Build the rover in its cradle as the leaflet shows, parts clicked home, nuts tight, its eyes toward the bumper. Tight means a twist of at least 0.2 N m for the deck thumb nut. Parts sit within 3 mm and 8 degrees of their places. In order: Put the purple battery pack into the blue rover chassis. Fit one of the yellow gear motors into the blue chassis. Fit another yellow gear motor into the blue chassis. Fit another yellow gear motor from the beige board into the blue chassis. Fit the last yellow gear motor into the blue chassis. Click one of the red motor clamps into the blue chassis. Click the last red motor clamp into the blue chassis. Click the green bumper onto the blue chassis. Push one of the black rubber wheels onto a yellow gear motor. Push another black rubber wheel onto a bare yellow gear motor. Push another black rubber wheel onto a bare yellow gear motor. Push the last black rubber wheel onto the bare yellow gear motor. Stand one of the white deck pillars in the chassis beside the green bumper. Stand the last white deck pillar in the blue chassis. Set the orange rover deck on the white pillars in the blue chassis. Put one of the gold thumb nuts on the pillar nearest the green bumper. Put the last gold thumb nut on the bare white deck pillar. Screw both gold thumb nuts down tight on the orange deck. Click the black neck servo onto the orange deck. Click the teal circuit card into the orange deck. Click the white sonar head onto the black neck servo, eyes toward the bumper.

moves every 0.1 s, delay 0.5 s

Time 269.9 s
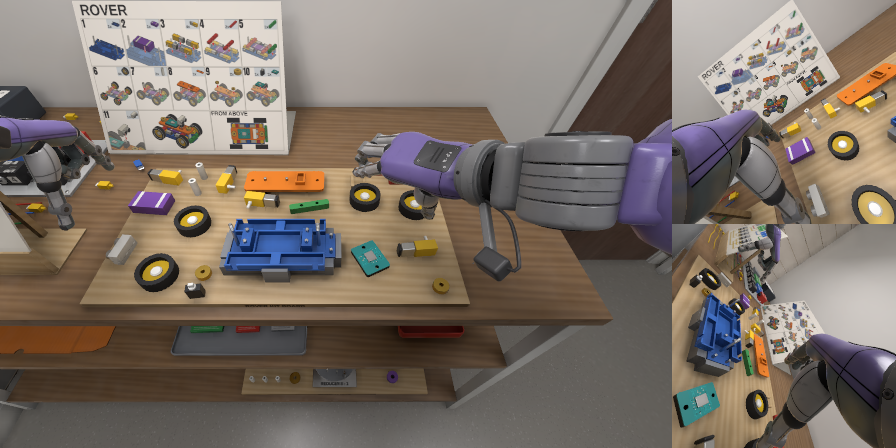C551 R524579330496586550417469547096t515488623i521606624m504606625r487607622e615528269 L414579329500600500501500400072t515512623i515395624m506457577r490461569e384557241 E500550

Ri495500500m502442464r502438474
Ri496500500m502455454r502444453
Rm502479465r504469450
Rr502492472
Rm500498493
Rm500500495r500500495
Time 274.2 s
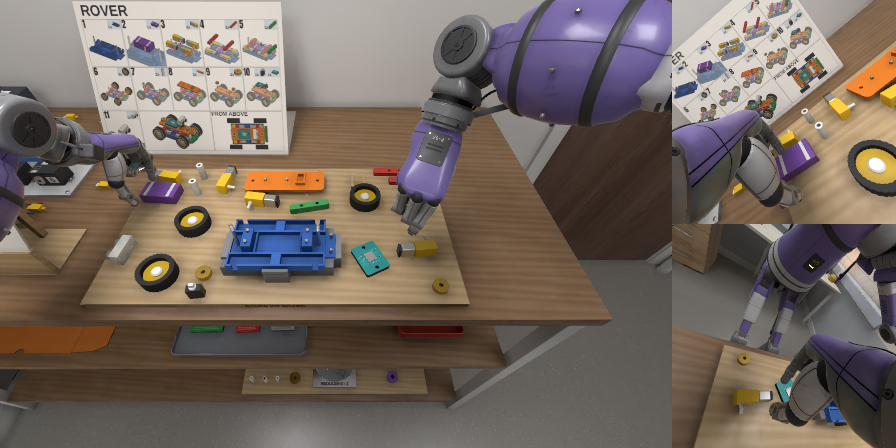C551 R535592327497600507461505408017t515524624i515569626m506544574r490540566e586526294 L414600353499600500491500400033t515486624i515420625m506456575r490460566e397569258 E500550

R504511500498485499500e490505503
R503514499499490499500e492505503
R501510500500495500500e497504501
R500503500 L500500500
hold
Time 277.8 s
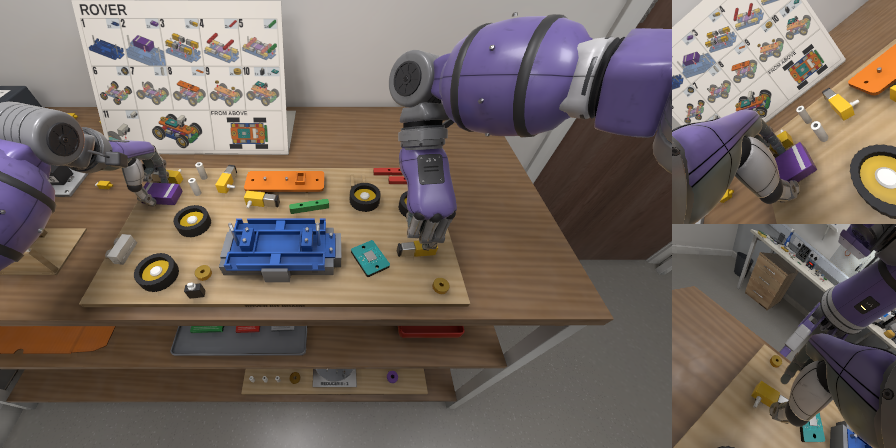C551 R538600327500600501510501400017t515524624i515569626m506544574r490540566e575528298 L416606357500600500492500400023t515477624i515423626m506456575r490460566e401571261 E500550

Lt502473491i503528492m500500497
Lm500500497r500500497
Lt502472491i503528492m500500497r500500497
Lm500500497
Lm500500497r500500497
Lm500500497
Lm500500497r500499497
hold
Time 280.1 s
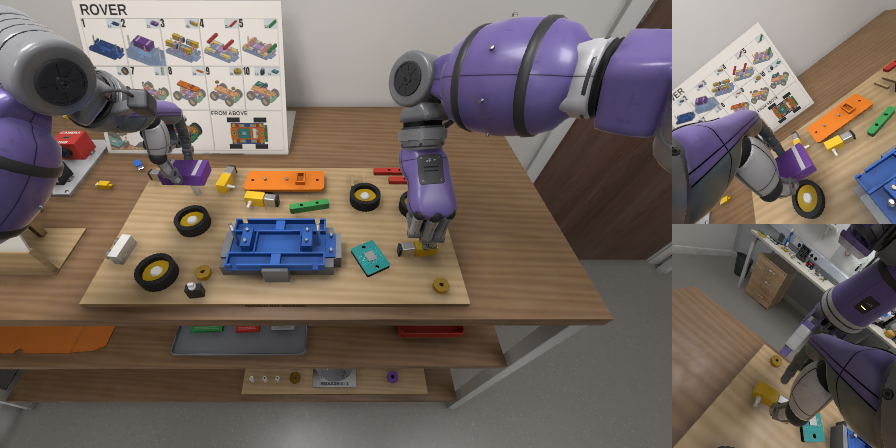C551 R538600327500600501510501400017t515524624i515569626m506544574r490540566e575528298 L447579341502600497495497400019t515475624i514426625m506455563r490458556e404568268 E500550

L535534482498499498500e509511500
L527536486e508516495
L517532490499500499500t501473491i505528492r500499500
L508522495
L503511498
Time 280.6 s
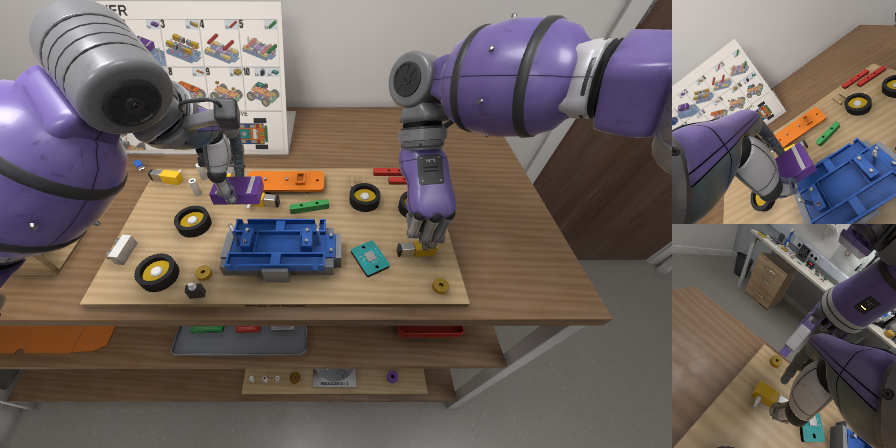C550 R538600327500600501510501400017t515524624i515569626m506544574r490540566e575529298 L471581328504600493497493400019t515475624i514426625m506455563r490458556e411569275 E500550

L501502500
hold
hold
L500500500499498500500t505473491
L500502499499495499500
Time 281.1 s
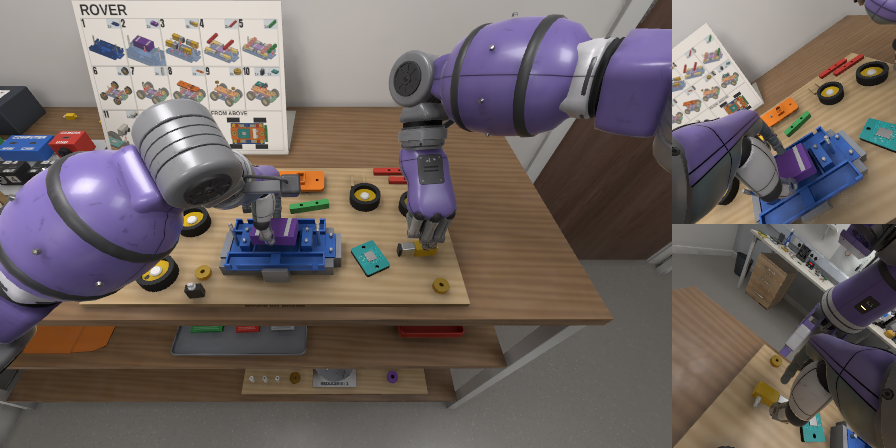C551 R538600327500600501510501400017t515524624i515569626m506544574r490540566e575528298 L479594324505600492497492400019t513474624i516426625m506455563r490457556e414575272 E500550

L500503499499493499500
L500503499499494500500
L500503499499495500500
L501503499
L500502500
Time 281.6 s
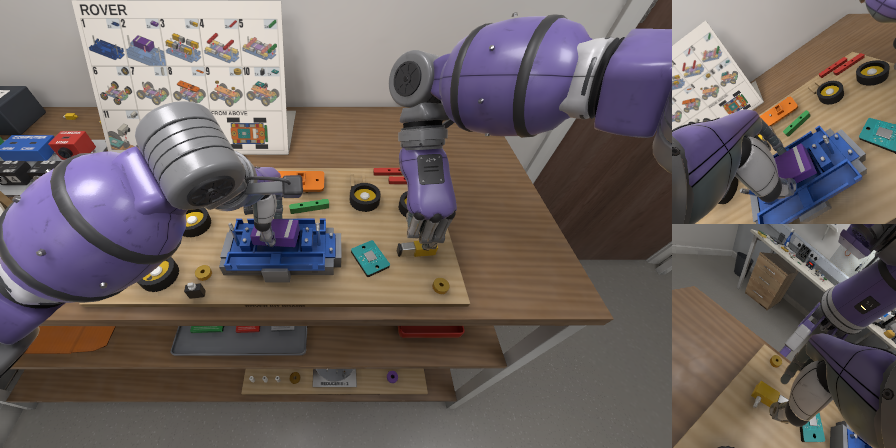C551 R538600327500600501510501400017t515524624i515569626m506544574r490540566e575529298 L479595324506599491500491400019t513474624i516426625m506455563r490457556e415575272 E500550

L499501502
L498501502501500501500
L500502500503500503500
L501503498505500504500
L502503497506500504500t505472490i502527492
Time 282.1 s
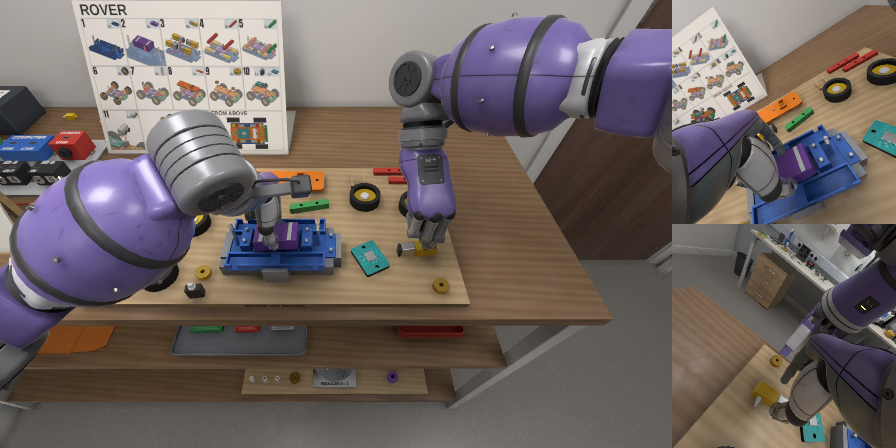C551 R538600327500600501510501400017t515524624i515569626m506544574r490540566e575528298 L480596323507599490507490401019t514475624i516426625m506455563r490457556e416576272 E500550

L501504498505500503500
L501505499
L501504499
L500503500
hold
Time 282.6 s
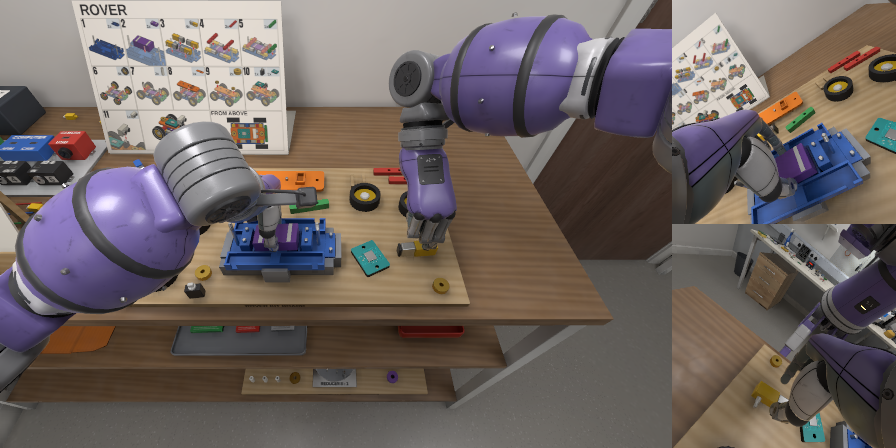C551 R538600327500600501510501400017t515524624i515569626m506544574r490540566e575529298 L479597323503600497508496400019t514475624i516426625m506455563r490457556e416577272 E500550

L500502500
hold
hold
R501508499
R501515499t500503500i500497500
R501518499t500505500i500494500
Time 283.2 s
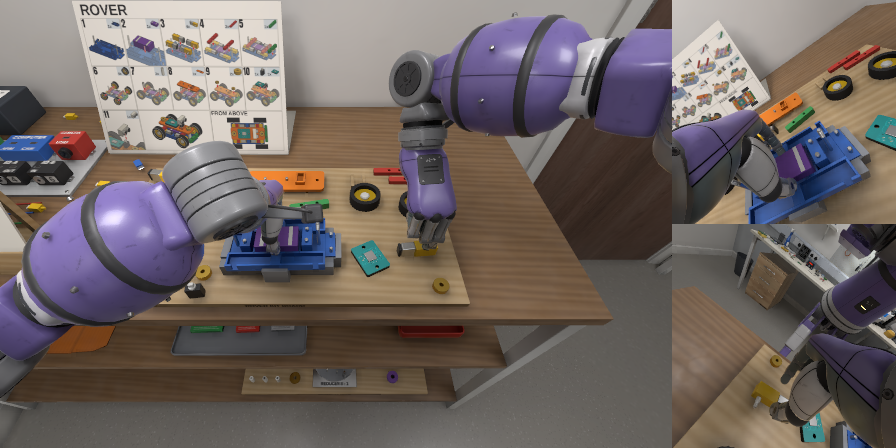C550 R538600327500600501510501400017t515524624i515569626m506544574r490540566e575529298 L480599323501600499507499400019t514475624i515426625m506455563r490457556e416578271 E500550

R500516500
R500510500t500504500i500494500
Rt500504500i500494500
Ri501494500 Lt507472490
Rt500499500i500498499
Rt501509497i502489496m500500499r500500499
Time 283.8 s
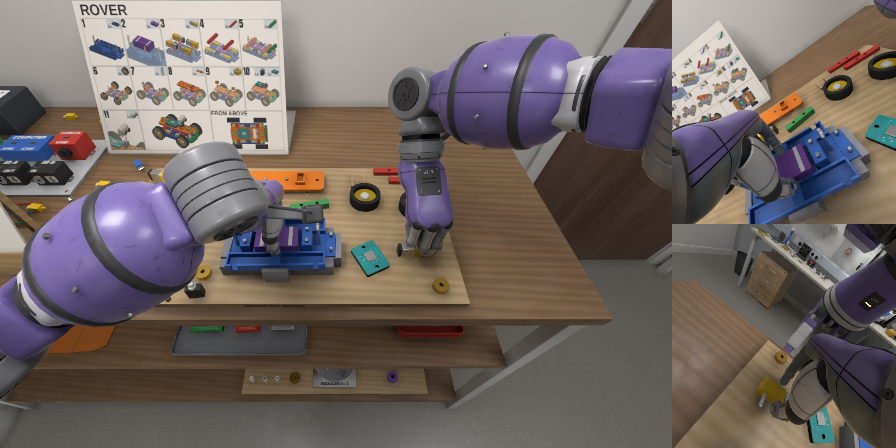C550 R539605326500600501510501400012t515527624i515566626m506544574r490540566e575531298 L480599323501600499507499400019t514475624i515426625m506455563r490457556e416578271 E500550

Rt502521493i503479492m500500497r500500497
R500498500t503529489i505474488 Lt505479494i503521495
R499488500502499501500m500500497r500500497 L500501500500500500500t502493499i501507499
R499476500504499503500t503528489i505474488m500500497r500500497e512482496 Lt500501500i500499500
R499470499509498507500m500500497e522475492 L500500500t500501500
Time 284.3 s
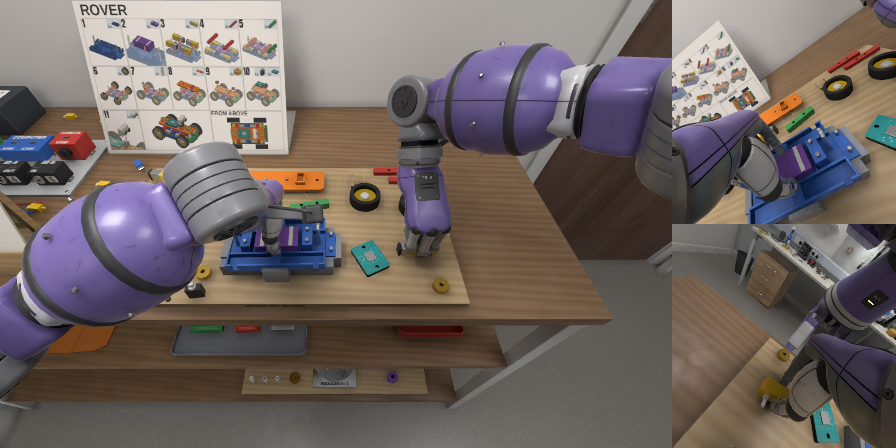C550 R539607326500600501510501400008t515529625i516561626m506544574r490540566e574533298 L480599323501600499507499400019t514475624i515426625m506455563r490457556e416578271 E500550

R498470498513497509500m500500497r500500497 Lt500501500i500498500
R498469498514497510500 Lt500501500i500498500
R498468498514497511500m500500497r500501497 Lt500506500i499495500m500500502r500501502
R498470498514497511500 L500498500t501508500i500494500m500501505r500501505
R499470498515496511500e526485481 L500495500t501506500i500494500m500500506r500503506
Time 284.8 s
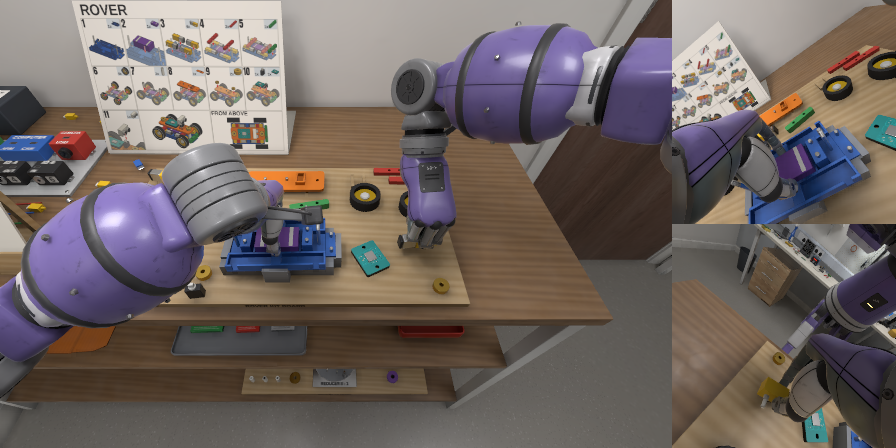C550 R538599326495600508511508401005t515531624i516559625m506544569r490540561e579527296 L480599323502600499507499400022t514477624i515425625m506455563r490457556e416578271 E500550

R499469499515496510500t504527489m500500497r500501498 L503485502498501498500i501498500m500500506r500502507
R499469499515497510500 L506476504495501496500i500502500m500500506r500501505
R499471498514497511500 L510473507490502492500i500504500m500501505e509486519
R499471498514497511500m500501499r500501499 L514473510487503489500t500504500i500499500r500500502e506478522
R499471499514496510500 L515474510486503487500t500510500i500492500e501473520
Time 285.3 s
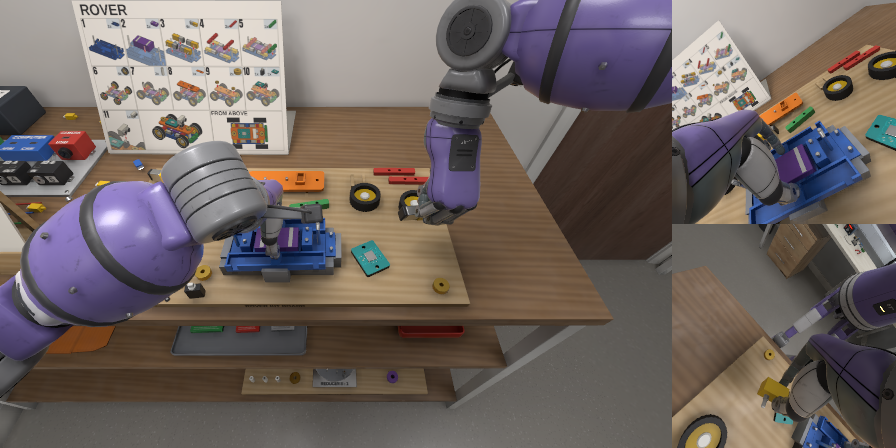C551 R536583326476591533513536408005t515531624i516559625m506544566r490541558e595518287 L480598323501600499507499400032t515484624i515418625m506456567r490458560e416577271 E500550

R499470499515496511500 L514474510487503486500t500513500i500487500e501477516
R499471499515497511500 L511475509488503485500
R499471499515497511500 L511476508489504484500t500506500i500495500
R498470500515496510500 L510476507489504484500
R498472500514496510500e514501480 L509477507490503484500
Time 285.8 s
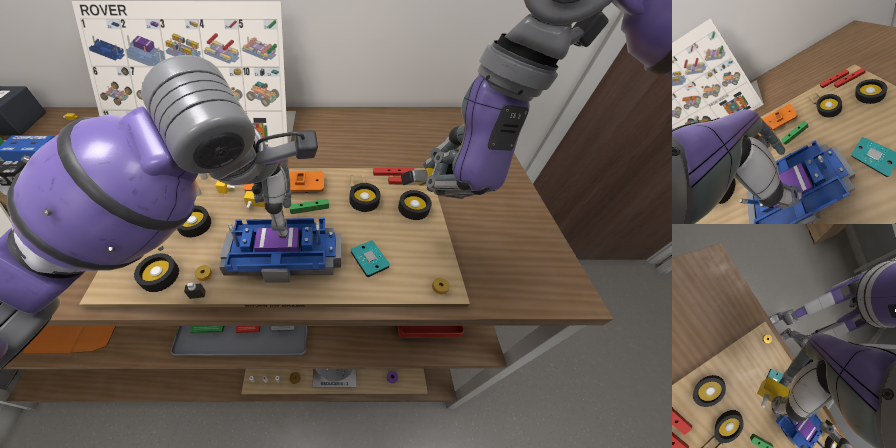C551 R535568326460576551509559420005t515531624i516559625m507545563r490543556e605515278 L485586326514598484503484401034t515486624i515419625m506457574r490460565e419572278 E500550

R498472500514497511500e513502480 L509477507490503484500
R498473499515497511500e513505480 L509477507489503483500
R496477500515497510500e511506483 L509476507490503483500
R493484502513497509500 L509477507490503484500
R488494508509498507500 L510477507490503484500
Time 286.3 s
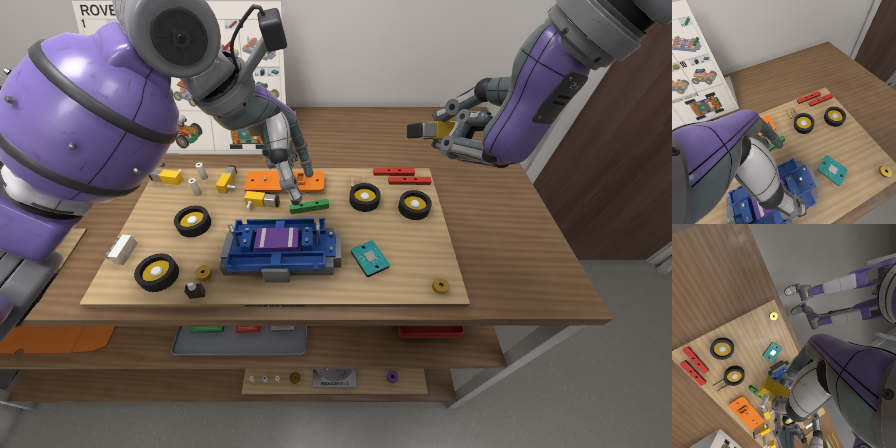C550 R534550326442548566500581441006t515532624i516559625m507545563r490543556e616515265 L492572330540583461487463408052t515499624i515408625m506457574r490460566e422564285 E500550

R486502512 L510478507490503484500
R490504510501499501500 L510479506490503483500
L510478506490503483500
R500500500 L511477506490503484500
L511477506489503484500
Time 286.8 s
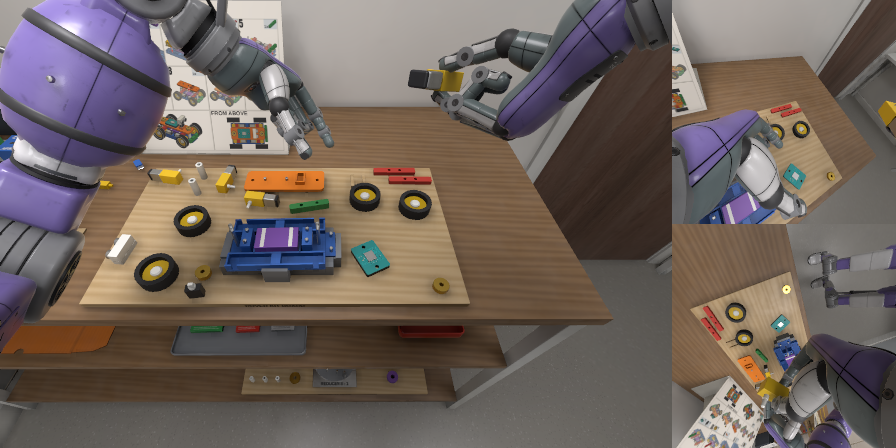C550 R530539328433521571487591461005t515532624i516559625m507545563r490543556e620517259 L498558333558559445469453417052t515499624i515408625m506457574r490460566e428563289 E500550

L512480506489503483500
L512483506490503483500
L513488507491503483500e512501501
L515495507491502483500e505502500
L517504508491500482500e505508497
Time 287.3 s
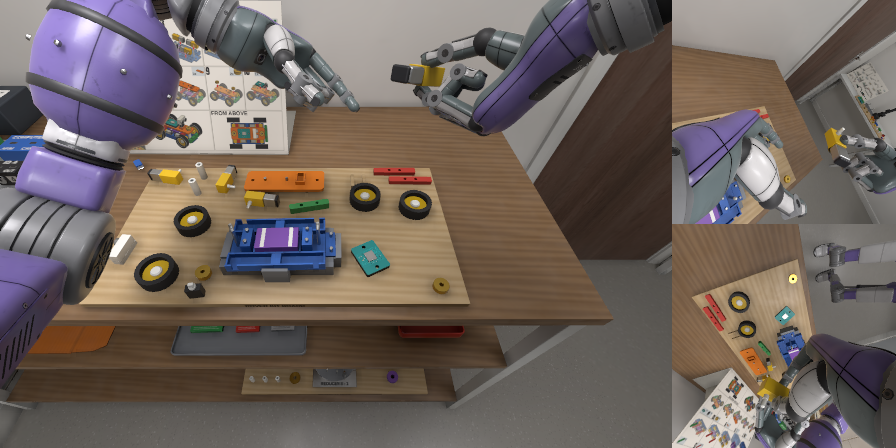C550 R527540330433520571487592462005t515532624i516559625m507545563r490543556e619517262 L504545335568529432450450429052t515499624i515408625m506457574r490460566e436561292 E500550

L518512508492499483500e512514495
L518511504494499486500
L516508499496500490500
L509503497498500495500
hold
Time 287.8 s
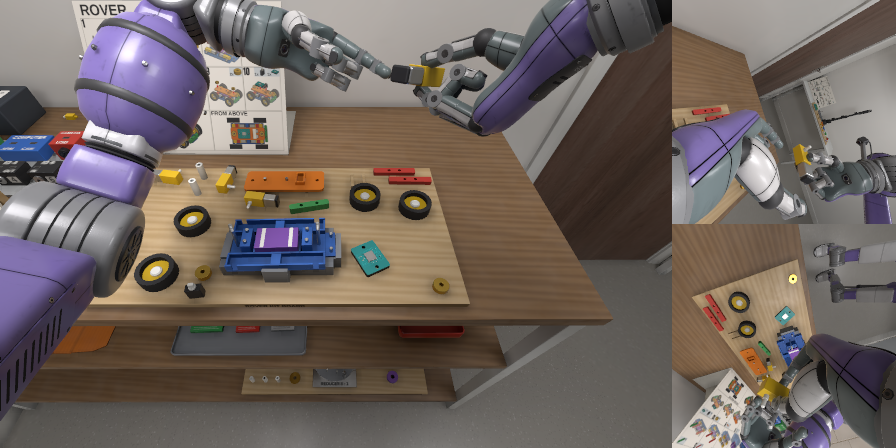C551 R527540330433520571487592462005t515532624i516559625m507545563r490543556e619517262 L511539339569495427433458439052t515499624i515408625m506457574r490460566e442563293 E500550

L500500500
hold
L501500499
L505497494502500498500
L510496490504500496500t500498500i500503500
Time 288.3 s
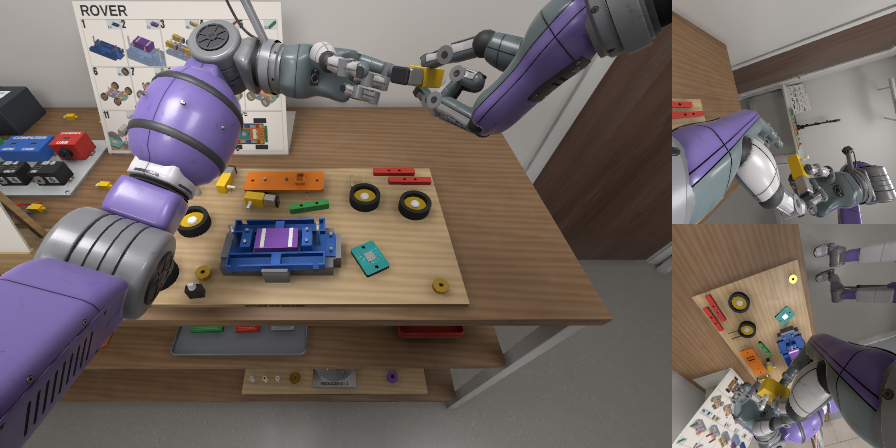C550 R527540330433520571487592462005t515532624i516559625m507545563r490543556e619517262 L517542339567480428427465441052t515499624i515408625m506457574r490460566e447568291 E500550

L512495487t500495500i500505500
Rt505527489 L512496488i500505500
L507497492t500496500i500505500
Lt500496500i500505500
Lt500496500i500501500
Lt500496500
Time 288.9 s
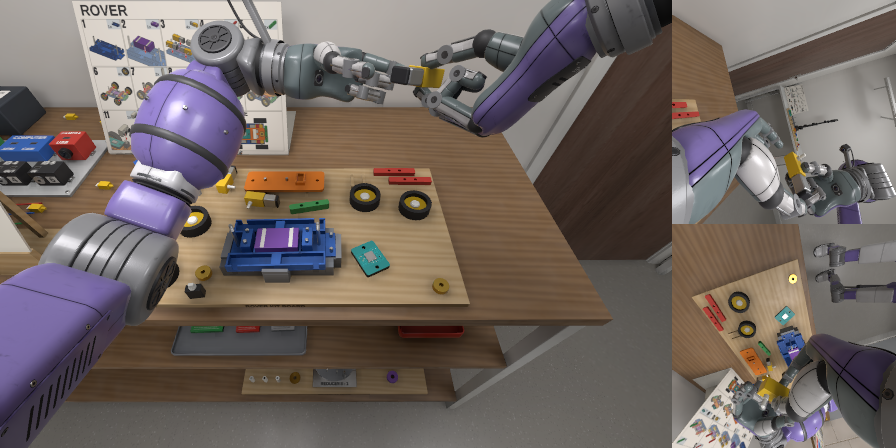C551 R528540330433520571487592462005t515532624i516559625m507545563r490543556e619517262 L519542337567481428426468440051t515499624i515408625m506457574r490460566e448570290 E500550

L500500500t500496500
Li500507500
Rt502521493i503480492 Lt501486499i502518499m500500498r500500498
Rt501507498i501493498 Lt502475496i503529496m500500497r500500497
R499500500t500499500i500501500 Lt502471495i503530495m500500497
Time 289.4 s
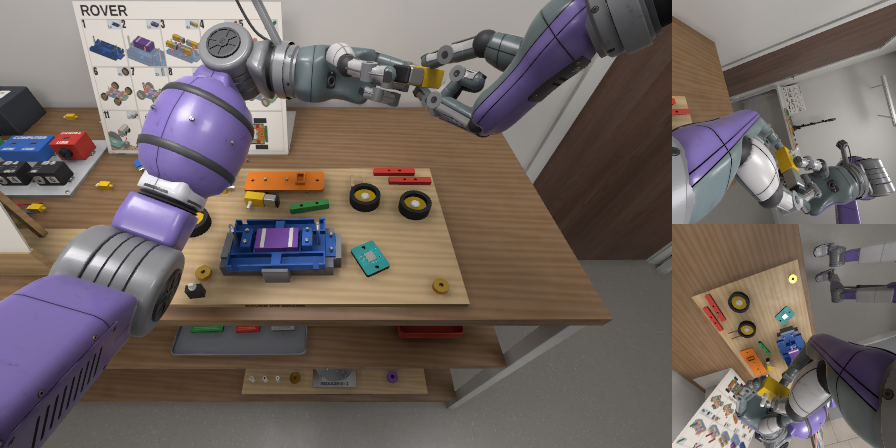C551 R527540330432520571487592462006t516532624i516559625m507545563r490543556e619517262 L522540334566480428426469440042t515492624i515414625m506457574r490460566e449572289 E500550

Ri500501500 Lt502470495i503531495m500500497r500500497
Rt500498500i500502500 Lm500500497r500500497
R500500499t500498500i500502500 Lm500500497
Rt500495500i500507500m500500502r500499502 L499500501501500500500i502530494m500500497r500500497
R501499499t500495500m500501504r500499505 L492501507502501500500
R503499497t499497500m500499505r500499505 L484500511504501501500m500500497r500499497
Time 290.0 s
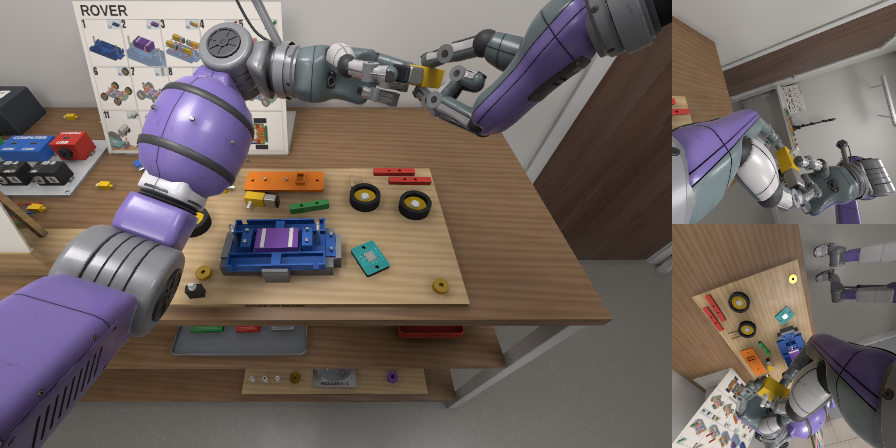C551 R527540330433520571487592462008t516530624i516561626m507545563r490543556e619517262 L522540334566480428426469440039t515490624i515416625m506457571r490460563e449572289 E500550

R509497491499501500500t499500500m500498508r500499505 L482495505509504502500
R513495486497503501500m500497505r500499505 L484489496515506504500t504469494m500500497r500499498
R511494490493507503500m500501503r500499505 L487490491518507505500e487480509
R505494497489510505500t500498500i499503499m500500502 L488495490518508505500e485481507
R500495502487512506500t500492500i499508499 L489504493517508505500m500499499r500499499
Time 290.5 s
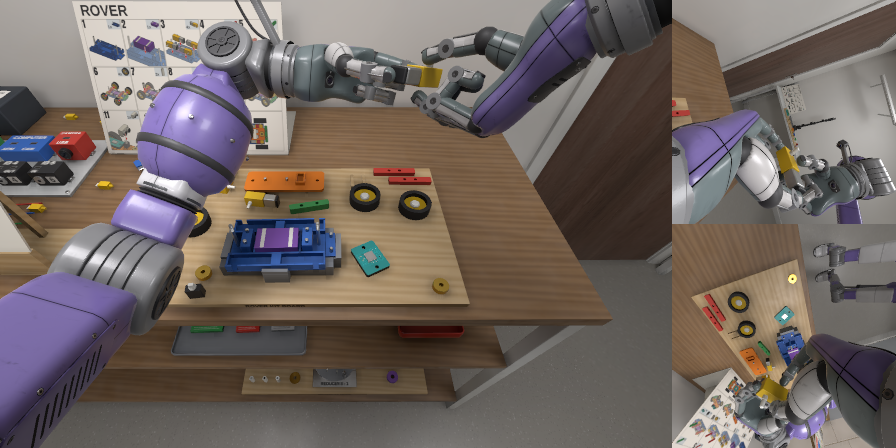C550 R528540330433520571487592462017t516525624i516567626m507546566r490542559e619517261 L520541336566482427426470440039t514490624i516417625m506456567r490460559e448570290 E500550

R500495503486513506500t500486500i499513500m500500502 L490510494518508505500
R501495502487513506500t500483500i500517500m500500502 L492515494518507505500
R500495502487513506500t500483500i500516500 L493518493519507505500
R500495502487513506500e496492504 L493519493518508505500
R500494502486513506500e496492504 L493519493518508505500
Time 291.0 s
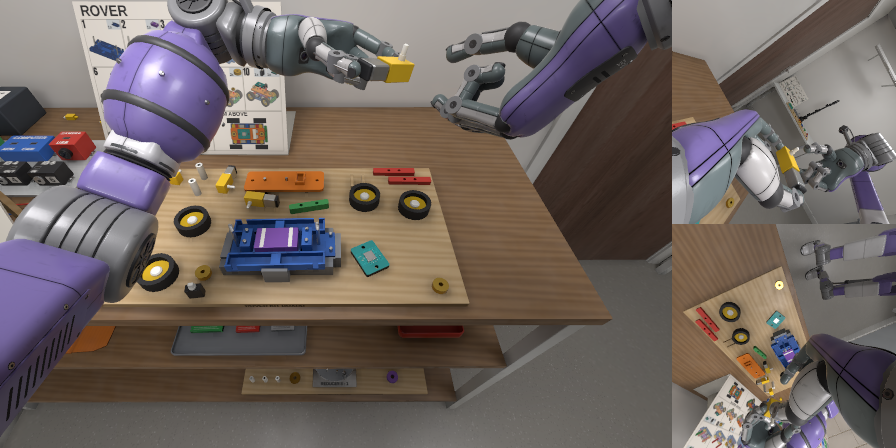C550 R532537326440525576478586453017t515524624i515570625m507544572r490540566e621517258 L512538333557508419421481442039t516490624i516416625m506456564r490459557e443561294 E500550

R501494502486513506500i500502500e496493504 L494518494518508505500
R501495503486512506500e496495505 L494519494518507505500
R500494503486512505500e494491506 L494519493518507505500
R500494503485512504500 L493520493518508505500
R500494503484511503500 L493520492518508505500
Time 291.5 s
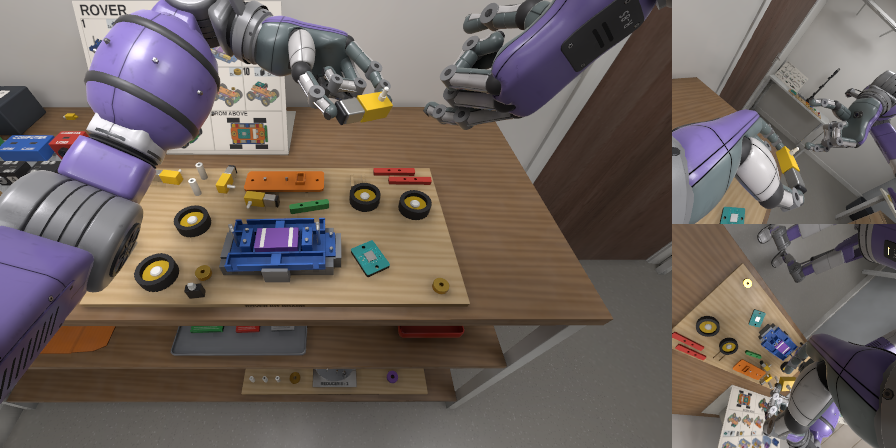C551 R533535328455539580456569442050t515503624i515591625m507544575r490540566e619513261 L508548329544539419415491449039t516490624i516416625m506456563r490458556e440560294 E500550

R500494503484510503500 L493520492518508505500
R500493503484510502500 L493520492518507505500
R501493503483510502500 L493519493518507505500
R500494504483510502500 L494520492518508505500
R501494504483510502500 L493520492518508505500
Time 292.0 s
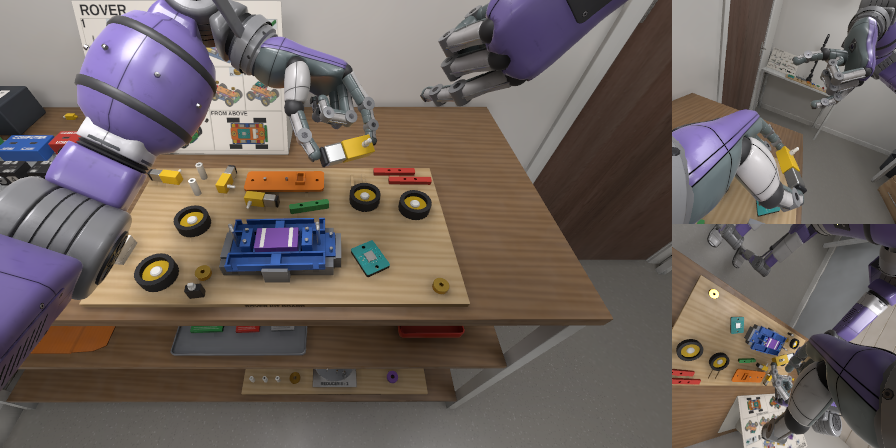C551 R534533329467554577439551439052t515501624i515592625m507544575r490541566e616510263 L504558327531565430409498458039t516490624i516416625m506456563r490458556e437561293 E500550

R501494504484510502500e489491509 L493520491517508505500
R501494504483510502500e489492509 L493520491518508505500
R500494504483510501500e489495510 L493520491517507504500
R501495504483510501500e489501513 L492520491517507504500
R501495504484510502500 L491519490517507505500
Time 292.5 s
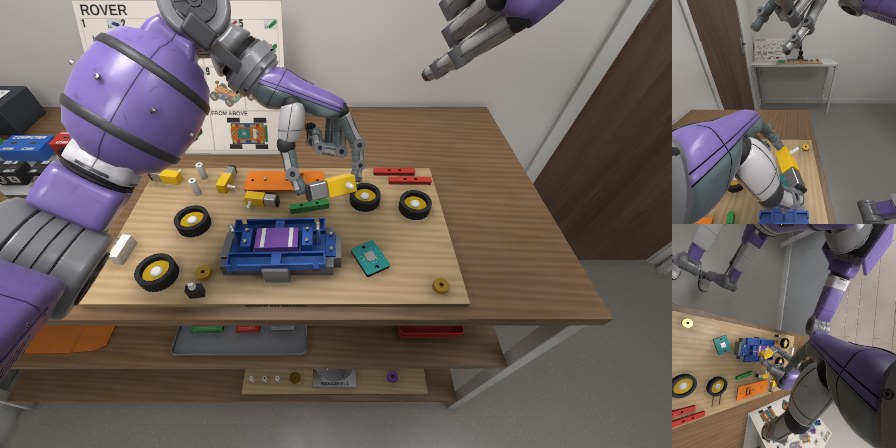C550 R534530330478576561425527439052t515501624i515592625m507544575r490541566e610506270 L500571323514588455404501472039t516490624i516416625m506456563r490458556e431566288 E500550

R501495504484510502500 L491519489518507505500
R501495504483510502500 L490519489518508505500
R500495504484509502500 L490518489516508504500
R501497503490506501500 L494511493510505503500
L498505498
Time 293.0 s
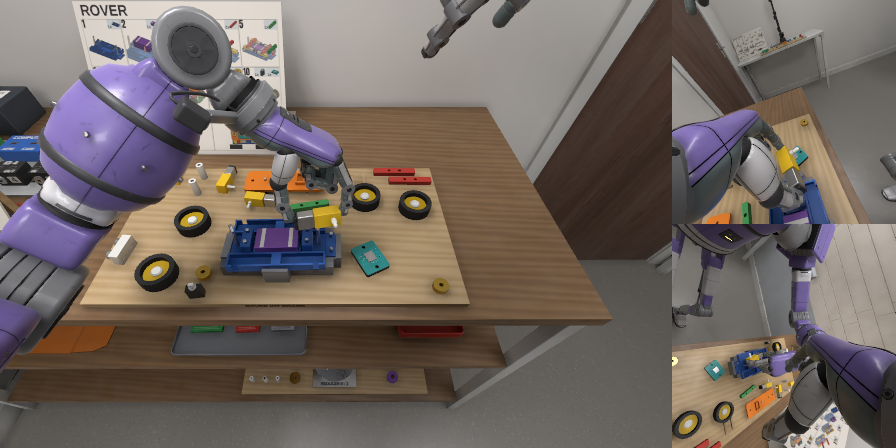C551 R535528331485591538414507449052t515501624i515592625m507544575r490541566e604504275 L495582320502599484401500485039t516490624i516416625m506456563r490458556e423571281 E500550

L500501500
L500500500
R500500500499500500500 L499501500501500500500
R500498501493504501500 L498508498503501500500
R501496503487508502500e492505510 L497515497505502501500m500499500r500499500
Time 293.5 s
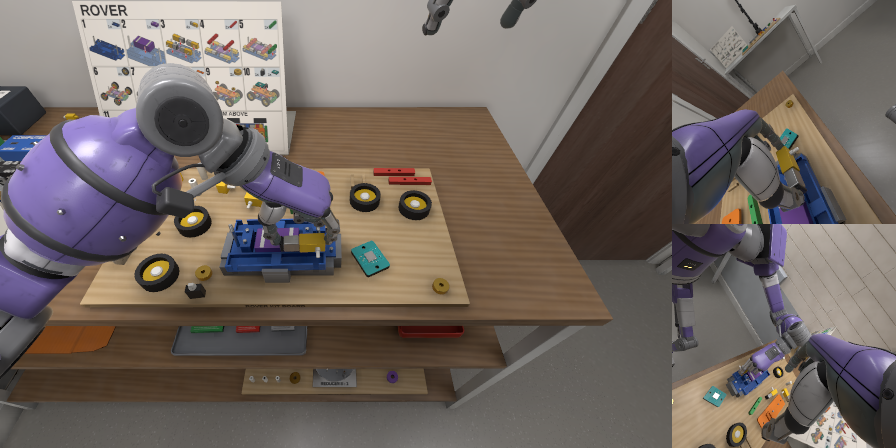C551 R535526332486597517408494461052t515501624i515592625m507544575r490541566e600504279 L491590316495599510400495495039t516490624i516416625m506456563r490458556e417574275 E500550

R501496505484509502500 L498512497
R501496505483510502500
R502496504483510502500 L500501500
R502496504483510502500e491507510 Lt501470494
R502496504484509502500
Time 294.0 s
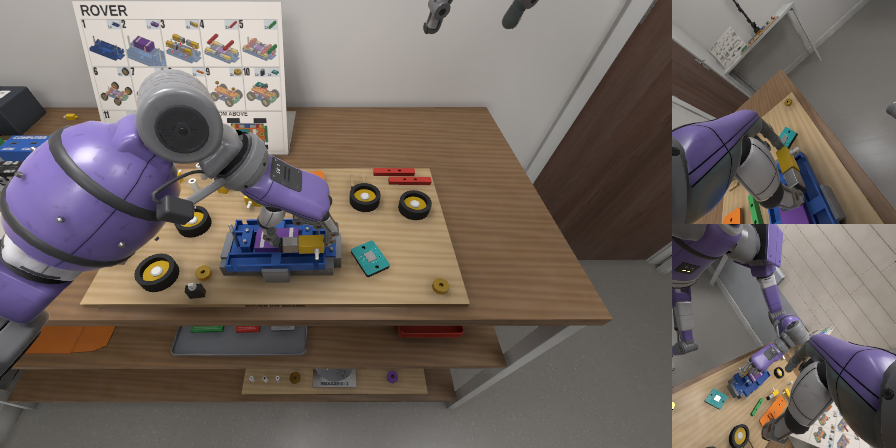C550 R536525332486598511407490466052t515501624i515592625m507544575r490541566e599505280 L490592316494599513400495496039t516490624i516416625m506455563r490458556e415575273 E500550

R502497504483510501500
R502496504483510501500e492508508
R501496504483510502500
R502497504483510502500
R502497503483509502500e495509506
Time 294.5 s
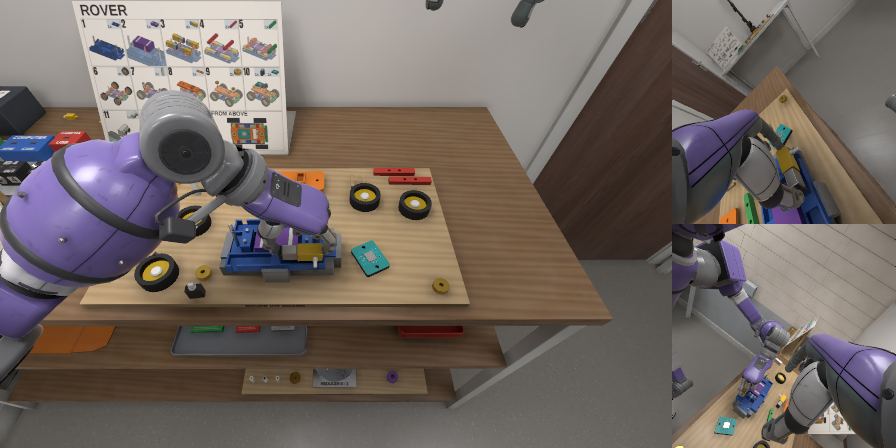C550 R536523333481597484403479487052t515501624i515592625m507544575r490541566e594507285 L490595315494599515400494497040t516490624i516416625m506455563r490457556e415576272 E500550

R502497503483509502500
R502497504483510502500e497511505 L500500500
R503497504483510502500e498511504
R503498503483510502500e500512504
R503497503484510502500
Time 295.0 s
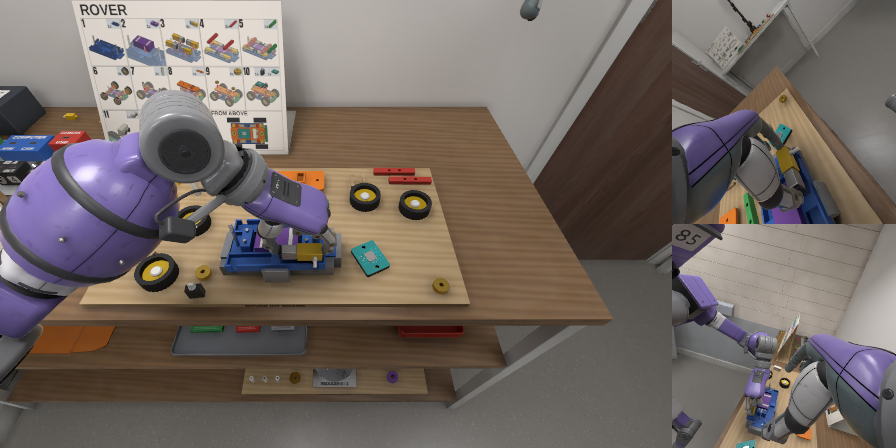C551 R537521334474589461403476510052t515501624i515592625m507544575r490541566e591510288 L490594315494599515400494497040t515490624i516417625m506455563r490457556e415576272 E500550

R502497503484510502500
R502497503483510502500e505511500
R503498502483510502500 Lt503470495i502530494
R503498502483510502500e507514498
R503497502483509502500e506514497
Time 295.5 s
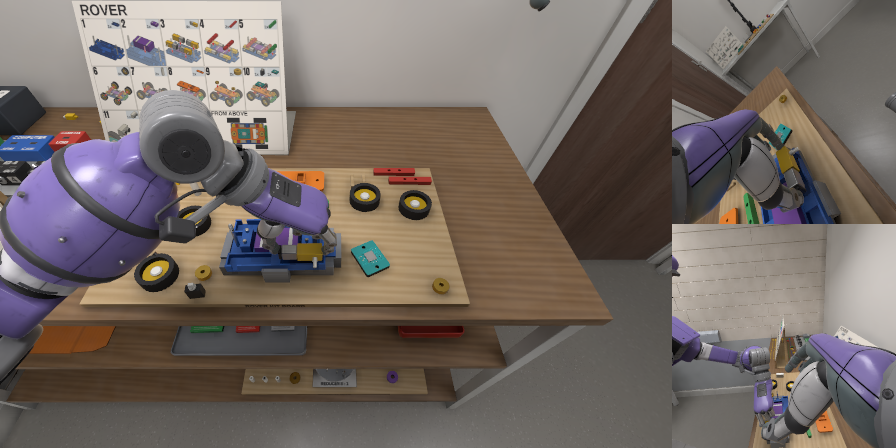C551 R538519335463572442408480533052t515501624i515592625m507544575r490541566e590516290 L490594315494599515400494497040t515490624i516417625m506455563r490457556e415576272 E500550

R503498503483509502500e505516498
R503499502483509502500
R502500502482508502500e506515497
R502500503482506503500
R502503503481504503500e499514502
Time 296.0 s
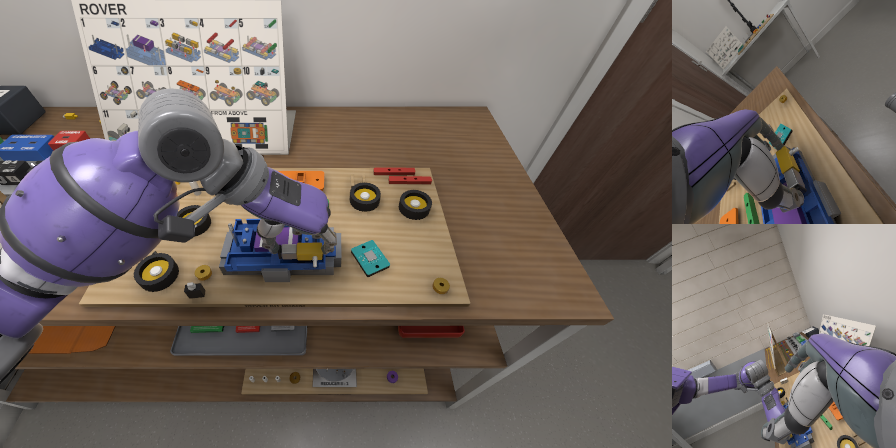C551 R539516336448549430417492556052t515501624i515592625m507544575r490541566e593523289 L490594315494599515400494497040t516490624i515417625m506455563r490457556e415576272 E500550

R503504504481503503500
R503505503481502503500
R503505503481501503500e496514502
R503506503481501503500e495518502
R502506504481501503500e496517501
